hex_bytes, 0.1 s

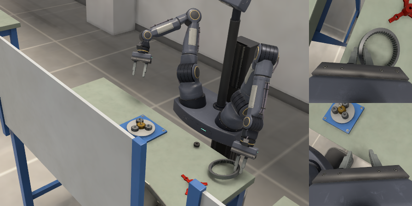R -36 1031 1939, -14 82 -56, -97 -1 23, 48. L 442 1160 1306, -23 89 -40, -87 0 50, 16. Base. Camera 1208, 3 53 85, 100 -5 0

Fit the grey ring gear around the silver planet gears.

8008008008008008008FE82392F8047BE7FE883FF6800800800
